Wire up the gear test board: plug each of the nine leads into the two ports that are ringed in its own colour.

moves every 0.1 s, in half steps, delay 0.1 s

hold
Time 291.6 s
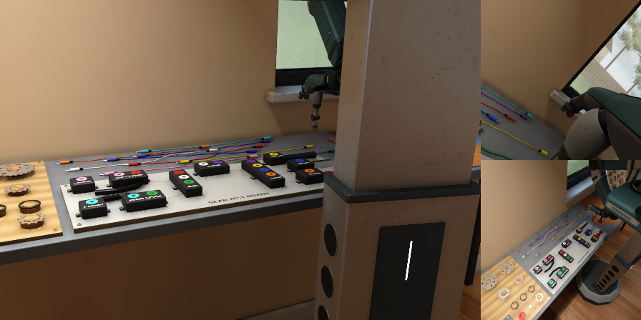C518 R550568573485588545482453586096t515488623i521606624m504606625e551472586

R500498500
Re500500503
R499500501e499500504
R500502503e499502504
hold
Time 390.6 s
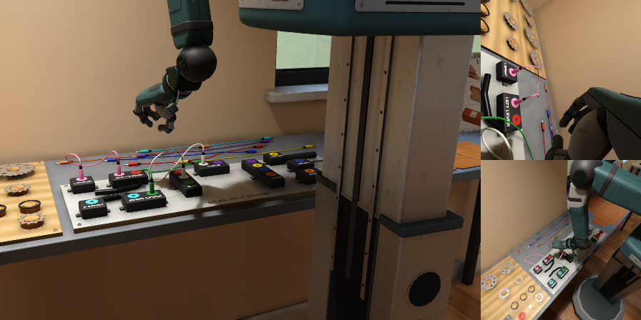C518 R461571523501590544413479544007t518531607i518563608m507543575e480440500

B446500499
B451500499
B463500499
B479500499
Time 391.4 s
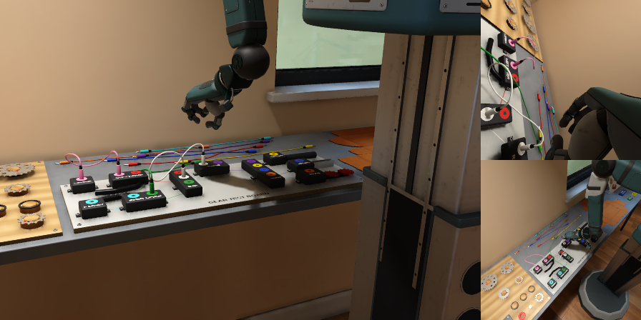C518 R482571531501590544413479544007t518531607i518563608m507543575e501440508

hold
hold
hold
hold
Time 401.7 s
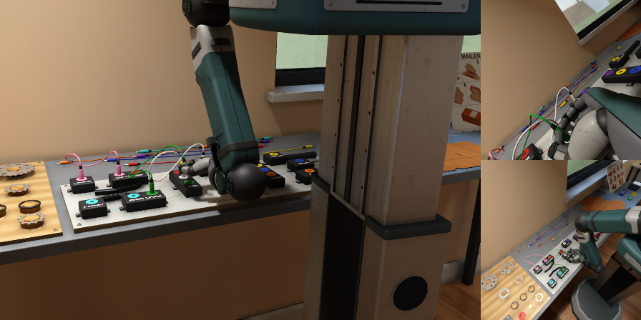C518 R472590512410520538540504592000t518538605i519555608m507545563e487503502

hold
hold
hold
hold
hold
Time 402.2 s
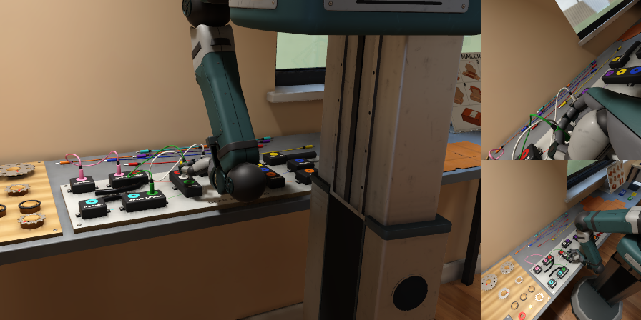C518 R472590512410521538540504591000t518538605i519555608m507545563e487503502

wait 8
R500508500500500494500
R499514499498498490500
R499514499497498492500
R500510500
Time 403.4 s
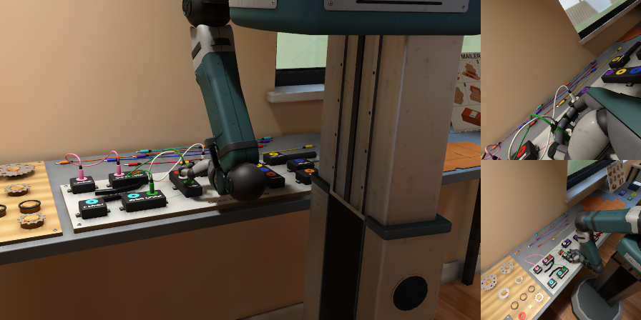C518 R471592512411525537539503592000t518538605i519555608m507545563e487503502

R503506500
R503504497
R504506496500500500500
R505506494
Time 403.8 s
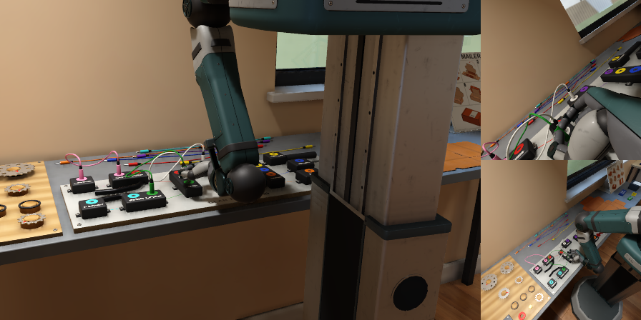C518 R472593512411526538540503592000t519538605i519555608m507545563e487503502

R505506497
R506506500499502499500t500517489
R507506498
R509506492
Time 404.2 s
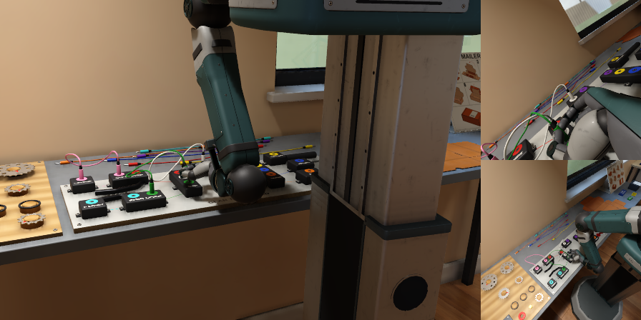C518 R472593512411526538540503591000t520538605i519555608m507545563e488503502

R512508489497500495500
R512508489494500489500
R511510488492498485500
R506510490492498485500
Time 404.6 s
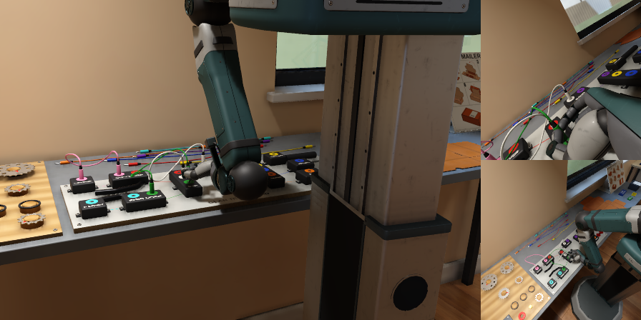C518 R474594511413533537540503591000t520538606i519555607m507545563e488502503

R501508496490496478500
R499508499488494474500
R500506497490494481500
R501506496
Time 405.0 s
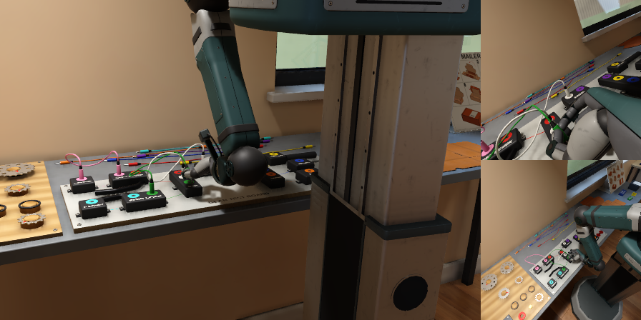C518 R474595511418548532538503593000t521538606i519555607m507545563e487495506

R501506496
hold
hold
R500504497496490478500t500513492i503487492
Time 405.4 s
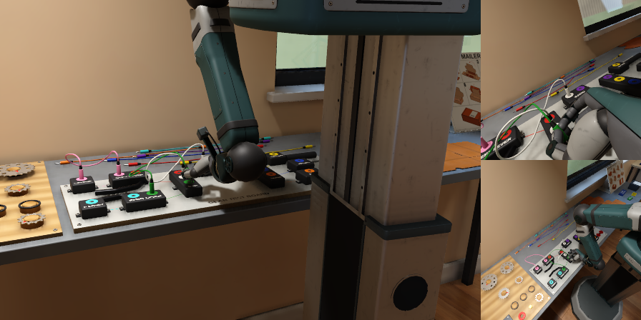C518 R474595511418548531537503593000t521538606i519555607m507545563e487494506

R499502499493480454500t500505498i501495498
R496494502489472440500t500499500i500501500
R496484504486466440500t500497500i500503500
R495478503488468450500t500495501i499504499
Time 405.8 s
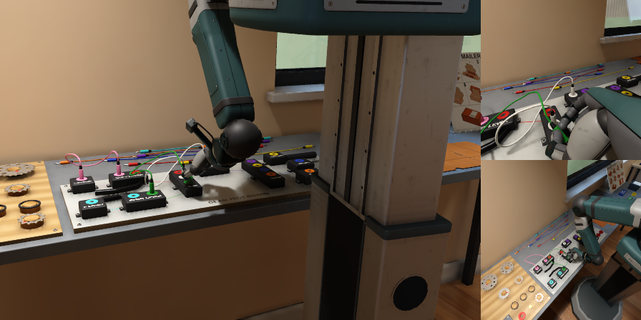C518 R474595511438578514520499598000t521536606i519556608m507545563e484478510

R496480502492474464500
R497488500496486480500t499499500i499503500m500500502
Rt497506500i501496501m499499511
R499500499499500499500i500496501
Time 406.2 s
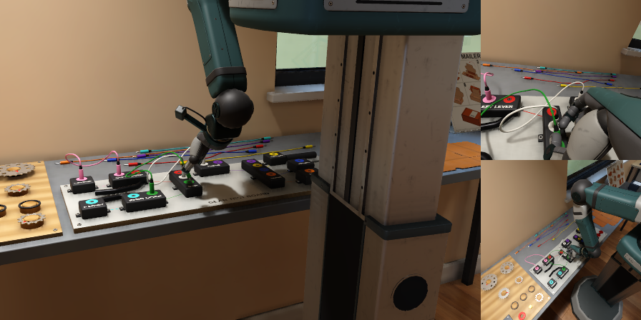C518 R474593511451587504508500600003t520534607i518559608m507544566e484467511

Ri501495500
R500500500i500495500
Ri501495499
Rt500501499
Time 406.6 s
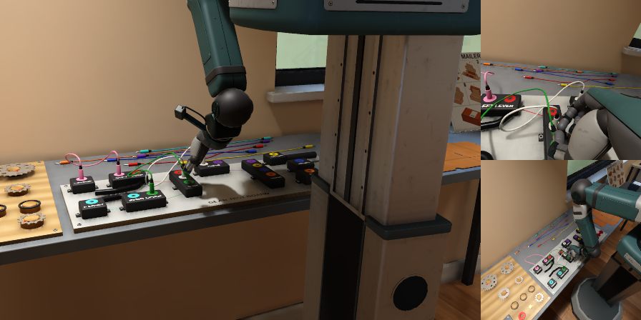C518 R474593511451587504508500600000t518539607i519553608m506543574e483467511

Rt499504499
Rt500503498i500497498
Rt502511493i502489493m500500498
Rt503518487i504482487m501500497
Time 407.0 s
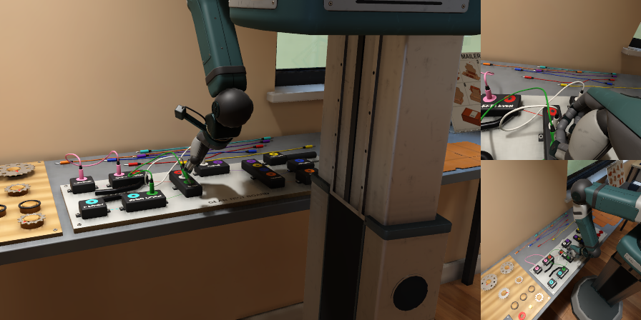C518 R474593511451587504508500600000t517540606i519552607m506543574e483467511

Rt503520485i504481485m501500497
R503502500m500500497
R506506500t503521485m500500497
R504510498i504481485m500500497
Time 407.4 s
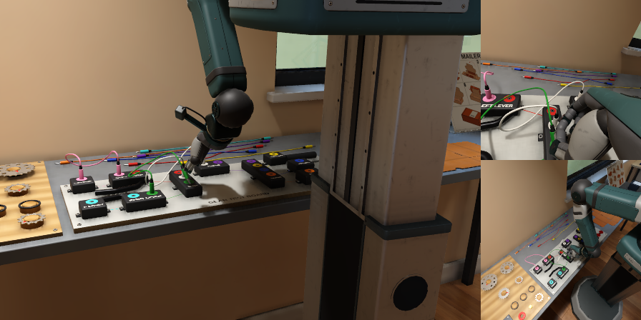C518 R474593511452587504508500600000t518541606i520550607m506543570e484467511

R501512499m500500497
R500514500m500500497
R500514500m500500497
R501514499m500500497
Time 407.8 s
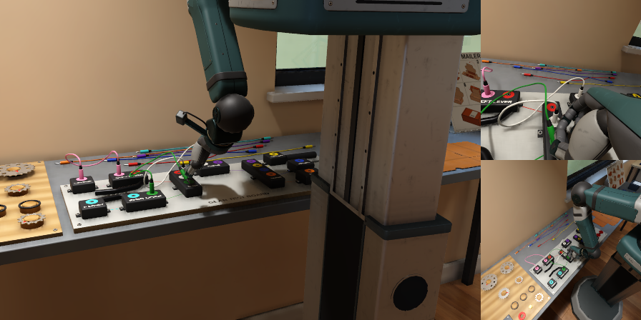C518 R475595511452587504509500600000t518541606i520550607m507544566e484470511

R500512497m500501498
R501508499m500501498
R501502501
R500492503m500501499
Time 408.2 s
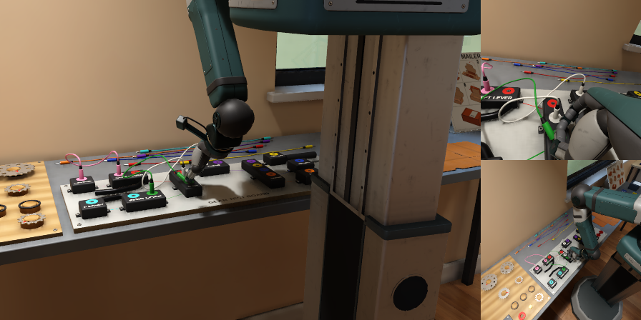C518 R475598510452587504509500600000t518541606i520550607m507545563e484472511

R497486503i504482485
R499486501t503514489i503488490m500500502
R503492500t500501496i500501497m500499506
R514492499500504500500t500491500i499511500
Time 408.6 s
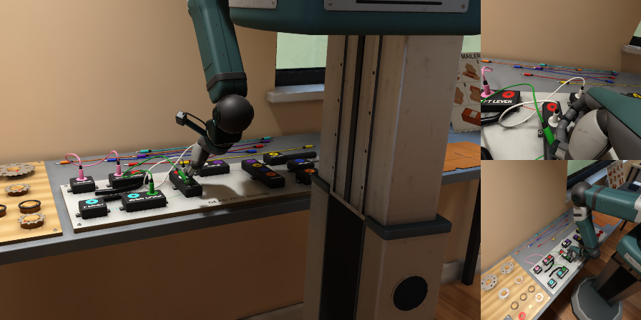C518 R475595511452587504509500600000t518541605i519551606m507544565e484470511

R525492498500508500500t500490501i499512502m500499509
R521494497
Rt500496501i499504501
hold
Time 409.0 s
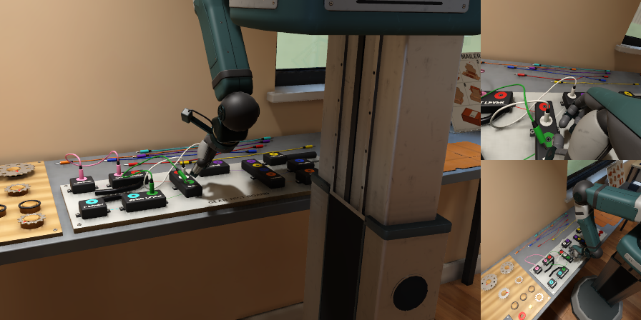C518 R478594510452587506512500599006t518532606i518562608m507543573e487470513

hold
R507482498500504503500t500499500i500501500
R511466496499510507500
R501466496495518517500i500501500
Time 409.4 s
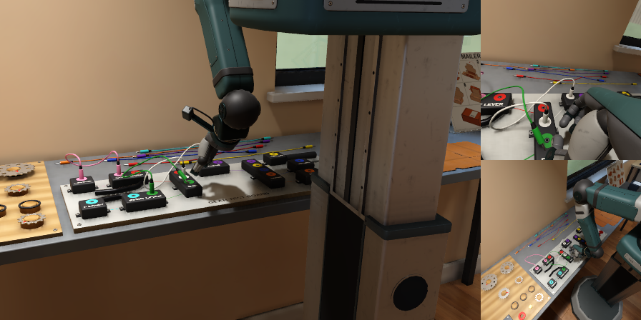C518 R480590510450586507515501599007t518531606i518563608m507543574e488467513

R484480494493522529500
R474490496492522533500
R474496496492520530500
R476500494493514526500i500499500
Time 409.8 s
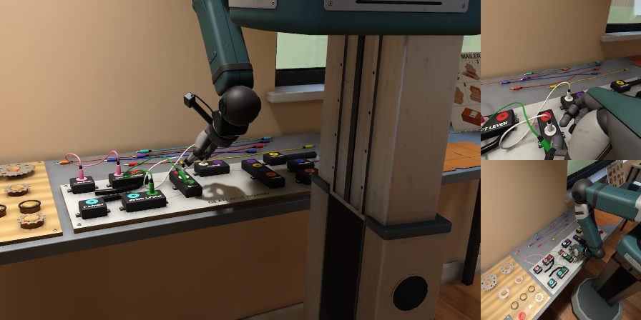C518 R475587509434575511529511595008t517531606i518564608m507543574e484468511

R477504496494510519500
R486504498496504510500
R496502499499502504500
hold
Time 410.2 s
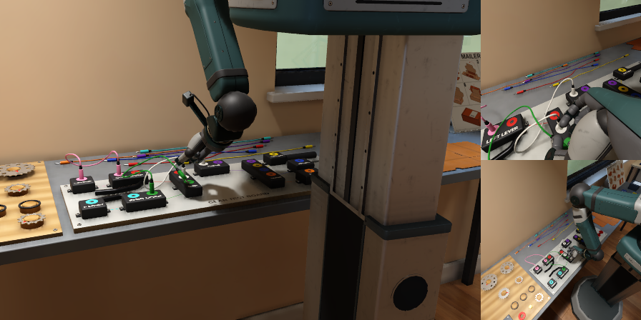C518 R472587509428569513532517593007t518531606i518563608m507543574e482471510

hold
R493522502500498500500
R486540504500496500500
R489542504
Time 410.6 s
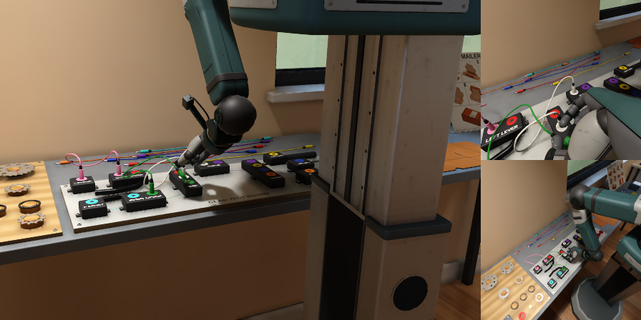C518 R470591509428568512531517594007t518531606i518563608m507543574e481474509

R496530502t500505500i500495500
R500516500
Ri501495500
Ri501495500
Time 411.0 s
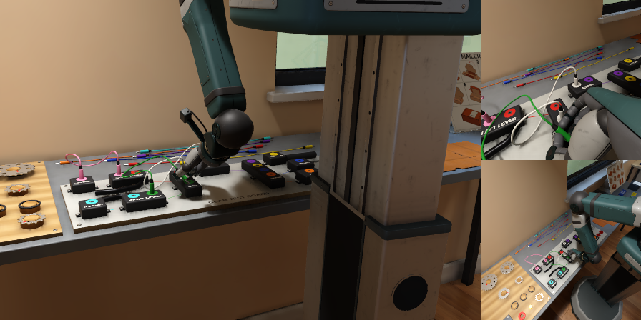C518 R470596509428568512531517594001t518535606i518558608m507543574e481478508

Ri501495500
Rt500500499i500497498
Rt501508495i501491494m500500498
Rt502516490i503486489m500500497
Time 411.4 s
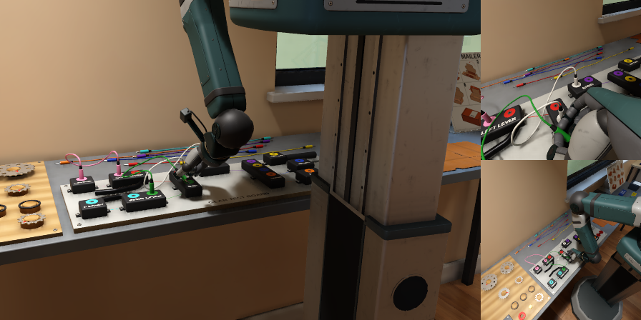C518 R470596509428568512531517594000t517535606i519555607m507543573e481478508

Rt503517489i504485489m500500497
R500494500t503518490i504484490m500500497
R500486500m500500497
R500482500m500500497
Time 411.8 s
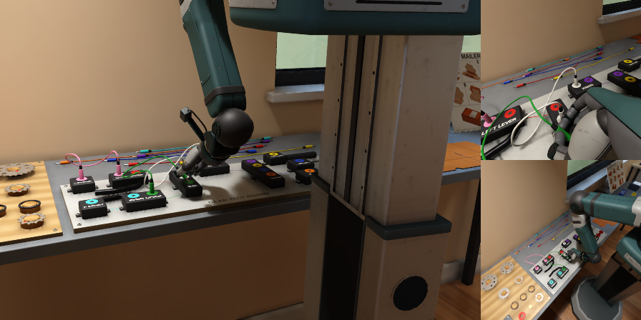C518 R470594509428568512531517594000t518537605i519554607m507544569e481477509

R500480500m500500497
R501478501506502508500
R503478503514506518500m500500497
R506490502525512530500
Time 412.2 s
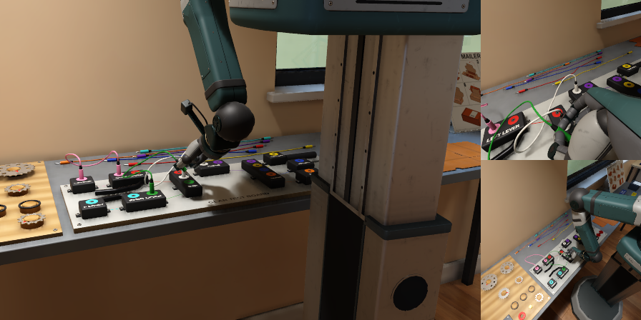C518 R470590510425564516532514594000t518537605i519554607m507544566e481476509

R506502505529514539500m500500497
R506510505531512543500
R506512505529510539500
R507510504525508532500m500501499
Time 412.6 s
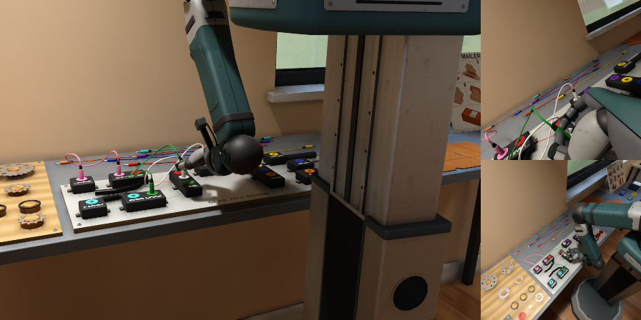C518 R470590511413535534537504593000t518537605i519554607m507544563e485496504

R507508504519506527500
hold
R501502501503502505500
hold
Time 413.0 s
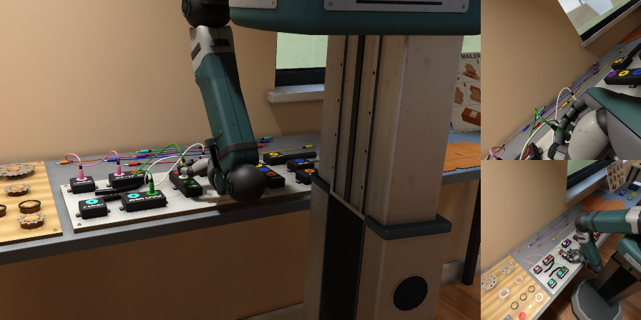C518 R471590512410521538539501592000t518537605i519554607m507545563e487503502

hold
R500488500503498487500
R500478500507496471500
R500472503509494465500
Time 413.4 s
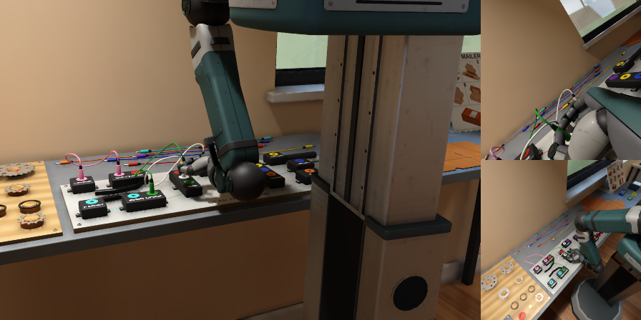C518 R471588512412528538538495592000t518537605i519554607m507545563e486500503

R500470500509494465500
R500468500509492465500
R500470500509492465500
R497476500508492470500
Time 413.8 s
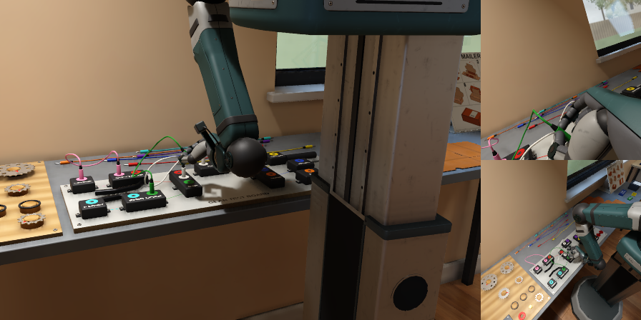C518 R472583512420547536530480593000t518537605i519554607m507545563e485490507

R499480499506492476500
R499488499503496487500
R500496500501498496500
hold
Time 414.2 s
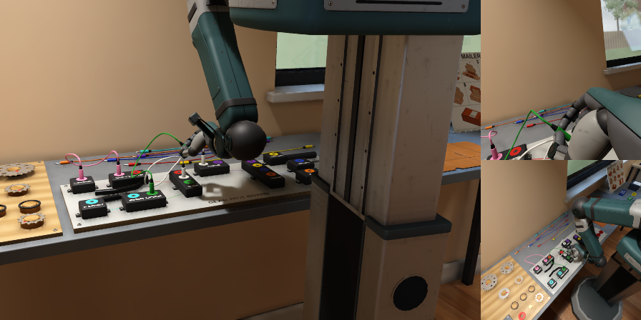C518 R472580512424556535524474594000t518537605i519554607m507545563e484486508

hold
R500510500495504512500
R499520501487508523500
R499528501482510529500
R499528501483510531500
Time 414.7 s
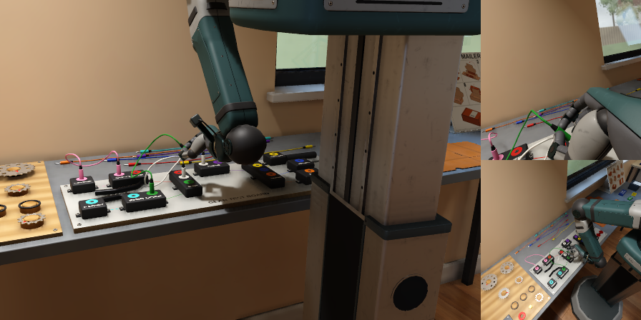C518 R471583512420549534530483594000t518537605i519554607m507545563e485489507

R500528500483510531500
R500528500482510529500
R500530500486508525500
R500528500490506518500
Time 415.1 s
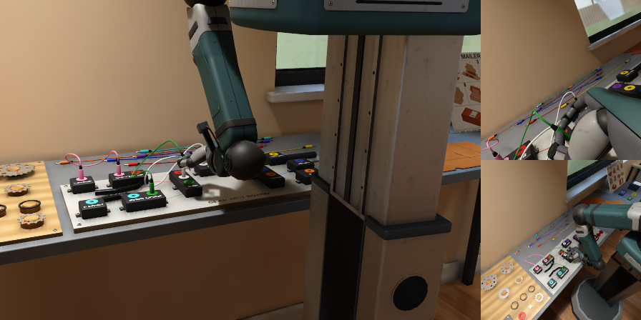C518 R471588513413535535538502592000t518537605i519554607m507545563e485496505

R500516500
hold
R500500500500500500500
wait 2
R500506503
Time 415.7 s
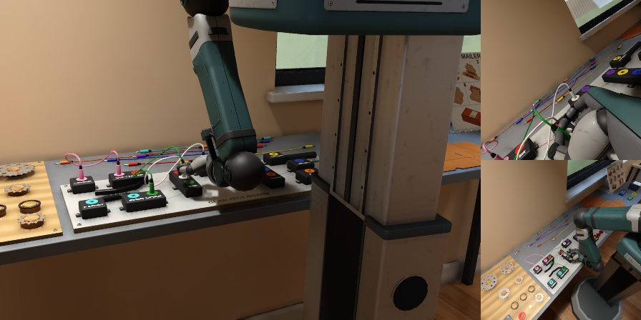C518 R471591512412531535539507592000t518537605i519554607m507545563e486498504

R500512503499500501500
R500512500
R501508499
R501506499
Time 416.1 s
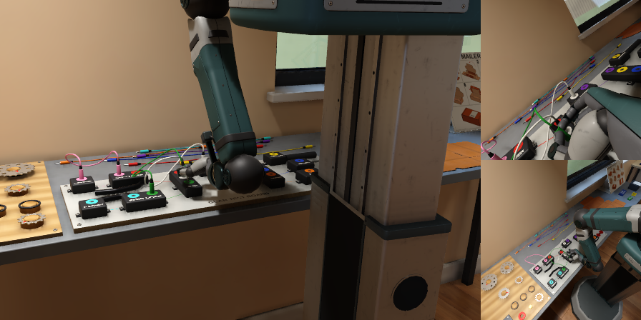C518 R471593513412530535539508592000t518537605i519554607m507545563e486499503

R501504499
R503504497500500500500
R505502497
R504502501500502500500
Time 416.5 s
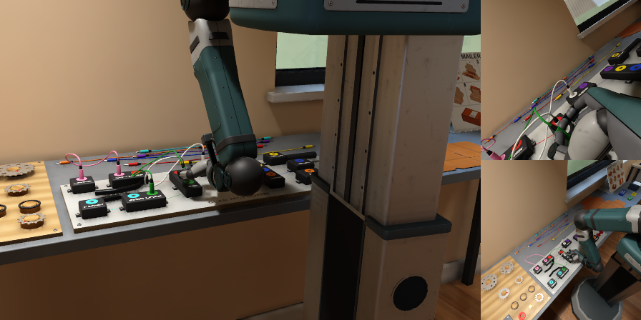C518 R471594512412530536540508591000t518537605i519554607m507545563e486500503

R504502504
R507502501
R510502495499502499500
R511502491497500495500
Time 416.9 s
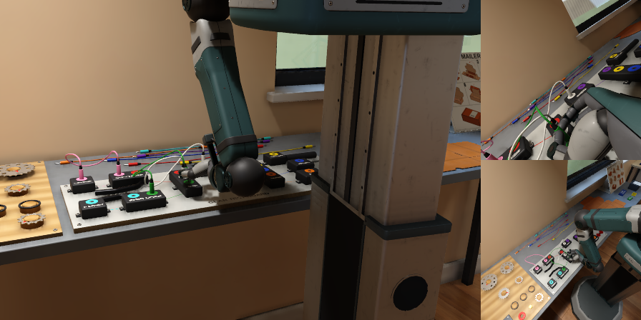C518 R472594513412531537541508591000t519537605i519554607m507545563e487500504

R511502491495500488500
R508504491493498486500
R505506491492496485500i504483487
R501506493489494477500
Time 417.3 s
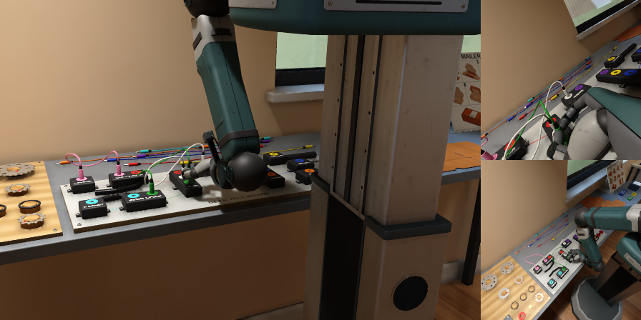C518 R474594512414538535541508591000t519537605i519555608m507545563e487497505

R500506497487492472500
R500502497490494481500
hold
hold
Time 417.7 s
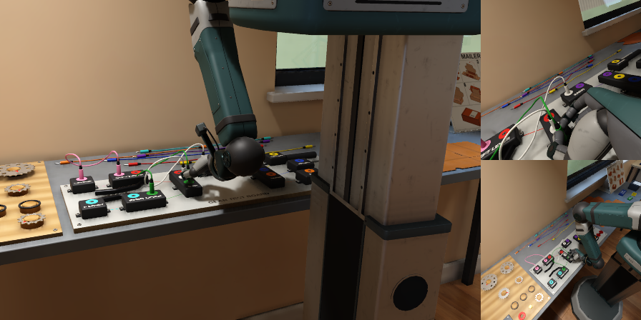C518 R473595512419552528538508592000t519537605i519555608m507545563e486491507

R504502496510500506500
R507504495519502512500
R504504496511498502500
R500504497501496490500
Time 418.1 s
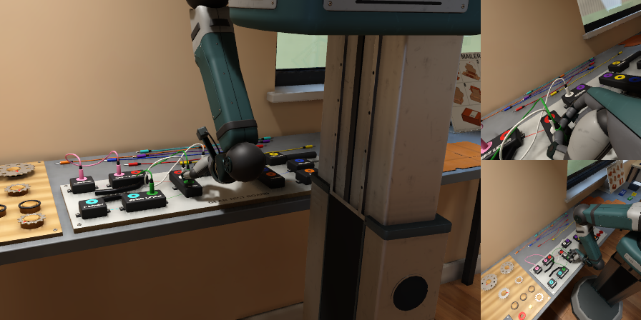C518 R473595512417545533538502592000t519537605i519555608m507545563e487496506

R501504496498498496500
R504504496502502507500
R503506497500502503500
R503506497497498495500
